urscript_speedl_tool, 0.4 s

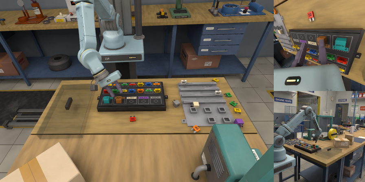R -135 523 580, 45 84 -30, -89 44 -9, 34. Base. Camera 1485, -3 66 75, 100 5 0

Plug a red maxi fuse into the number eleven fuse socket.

speedl(in_tool([0.068, -0.039, 0.067, -0.04, -0.67, 0.09]), a=5)
rq_move(133)
set_base([0.000, 0.000, 0.000])
